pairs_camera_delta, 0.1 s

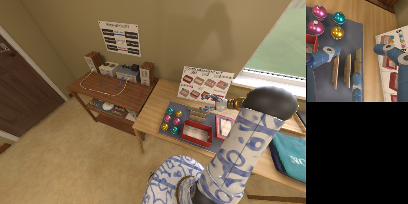R 361 18 724, -57 3 82, 65 -59 48, 68, tips 0 -42 147, 36 21 147, -37 21 147. Base. Camera 760, 0 -66 -75

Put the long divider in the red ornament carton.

position x=+6 y=+1 z=+19 rotation rx=-0.5 ry=-1.3 rz=-2.2 grip=-8 thumb thumb_x=+0 thumb_y=+5 thumb_z=+0 index index_x=-4 index_y=-2 index_z=+0 middle middle_x=+4 middle_y=-2 middle_z=+0 | base forward=+0 left=+0 turn_left=+0.0
